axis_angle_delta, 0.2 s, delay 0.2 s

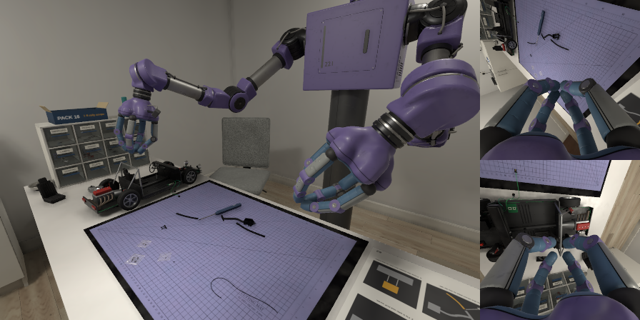R 733 -528 193, 29 -8 -95, 69 -68 26, 26, tips 0 -25 179, 22 0 178, 0 21 178, -22 0 178. L 680 119 171, 21 -64 -74, -83 28 -47, 8, tips 0 14 179, 13 0 179, 0 -14 178, -13 0 179. Camera 1080 288 390, -72 -62 -31, -65 76 -3

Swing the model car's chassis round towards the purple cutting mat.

right position: 0.4 -0.1 -1.2; rotation: -0.13 -0.73 0.67 0.5; gripper: 2.7; thumb: 0.0 0.1 0.0; index: 0.2 0.0 0.1; middle: 0.0 0.2 0.1; ring: -0.1 0.0 0.1
left position: 0.0 0.0 0.0; gripper: 0.8; thumb: 0.0 0.0 0.1; index: 0.0 0.0 0.0; middle: 0.0 0.0 0.0; ring: 0.0 0.0 0.0
